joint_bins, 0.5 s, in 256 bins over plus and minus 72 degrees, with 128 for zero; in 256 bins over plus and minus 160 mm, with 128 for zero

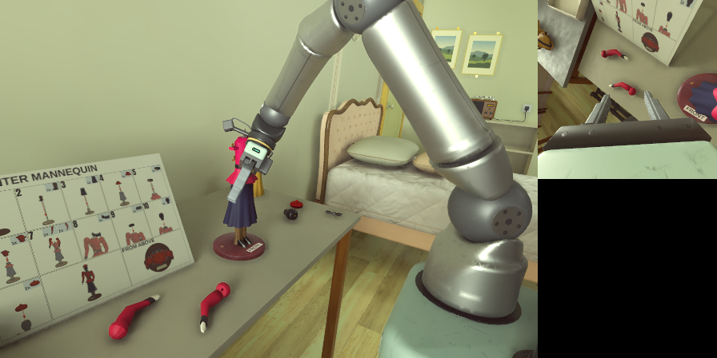R joints -31 34 -52 112 -114 -71 -86, 523 42 214, 11 55 -83, 54 -73 -41, 60. Torso joints 470. Base. Camera 74 651 487, 49 -82 -29, -85 -52 7

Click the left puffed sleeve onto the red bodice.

145 138 145 135 149 120 72 139 128 128 128 128
